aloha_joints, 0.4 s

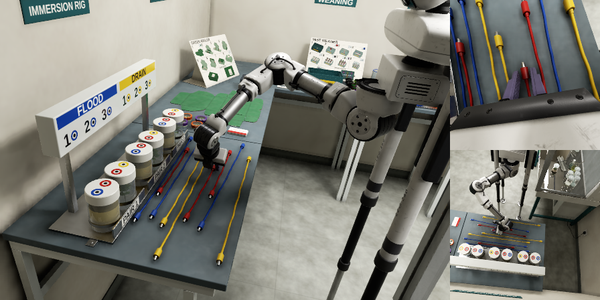R joints 39 103 -118 106 81 -92 -22, 709 -65 20, -1 -57 -82, -100 3 0, 23. Torso joints 687. Camera 484 960 668, 16 -86 -48, -97 -22 8
[0.684, 1.789, -2.055, 1.850, 1.410, -1.602, -0.389, 0.21, 0.687]

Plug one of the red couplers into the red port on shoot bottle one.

[0.684, 1.789, -2.056, 1.850, 1.410, -1.602, -0.390, 0.00, 0.687]
